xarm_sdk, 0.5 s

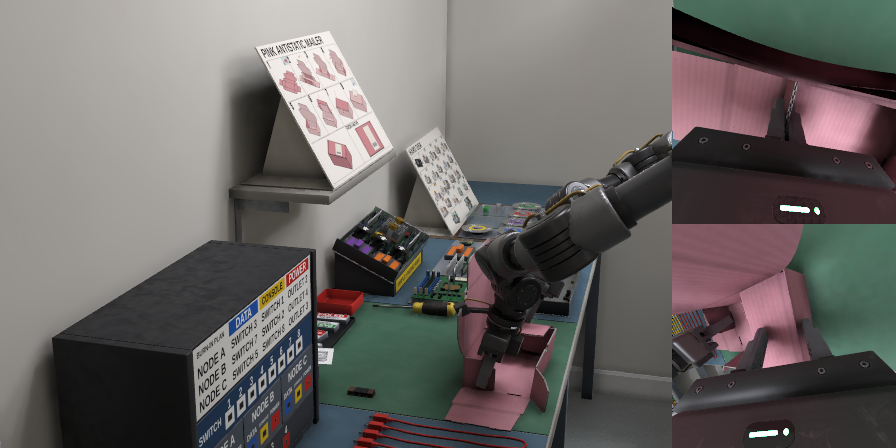R 521 -51 77, 28 44 -85, 3 -89 -45, 48. L 543 149 24, 27 2 -96, 9 -100 0, 2. Base. Camera 56 1805 814, 42 -87 -27, -90 -43 -1
right.set_servo_cartesian([520.9, -50.9, 76.7, -152.4, -15.5, -5.8])
right.set_gripper_position(374)
left.set_servo_cartesian([542.8, 148.8, 23.9, 179.9, -16.0, 5.1])
left.set_gripper_position(16)
base.move(0.0, 0.0, 0.0)

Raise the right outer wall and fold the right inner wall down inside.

right.set_servo_cartesian([523.7, -45.1, 55.8, -171.1, -17.0, 0.1])
right.set_gripper_position(255)
left.set_servo_cartesian([543.9, 150.5, 14.8, 179.8, -15.6, 4.7])
left.set_gripper_position(0)
